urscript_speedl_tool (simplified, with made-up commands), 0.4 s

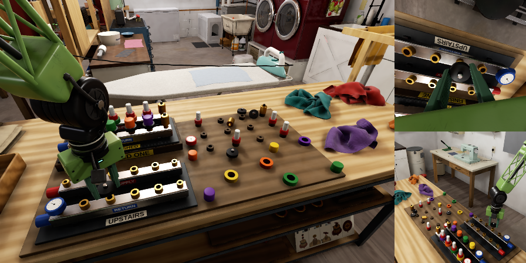R -219 406 321, -2 100 1, -70 -1 -71, 39. Base. Camera 1367, 0 59 81, 100 0 0

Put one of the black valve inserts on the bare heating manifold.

speedl(in_tool([0.000, 0.000, 0.011, 0.00, 0.00, 0.00]), a=5)
rq_move(182)
set_base([0.000, 0.000, 0.000])
